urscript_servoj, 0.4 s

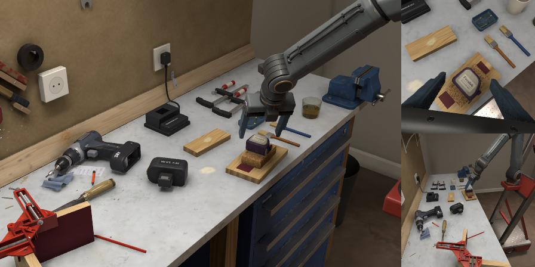R joints -17 5 129 -40 39 -88, 537 32 108, 34 -32 -88, -70 -72 -1, 98. Torso joints 593. Camera -139 1197 863, 53 -69 -50, -79 -62 2
servoj([-0.2983, 0.0789, 2.2515, -0.7056, 0.6820, -1.5394])
rq_move(60)
set_torso([0.593])

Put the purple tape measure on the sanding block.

servoj([-0.3161, -0.0816, 2.2519, -0.6008, 0.8184, -1.6667])
